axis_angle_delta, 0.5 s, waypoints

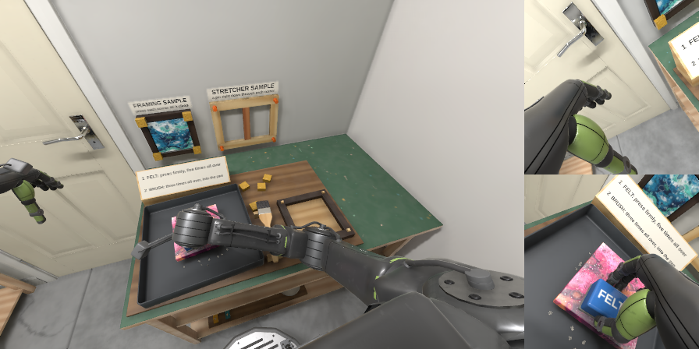R 432 62 891, 0 1 -100, 99 16 0, 39, tips 17 18 124, 24 72 125, 6 72 125, -10 43 56, -22 42 51. L 596 388 1011, 0 0 -100, -100 0 0, 96, tips 15 12 123, 21 -106 124, 4 -106 125, -13 -107 122, -28 -104 102. Base. Camera 97 -26 1429, 66 -25 -70, -35 -94 0

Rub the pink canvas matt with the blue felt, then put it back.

right position: 2.5 -1.2 -0.7; rotation: -0.62 0.73 -0.29 1.0; gripper: 2.3; thumb: 0.3 3.8 -1.3; index: -0.2 -1.9 -0.5; middle: -0.1 -1.7 -0.6; ring: 0.0 0.0 0.0; little: 0.0 0.0 0.0
left position: 0.1 0.1 -0.1; rotation: -0.12 0.99 0.07 0.1
base: 0.0 0.0 0.0
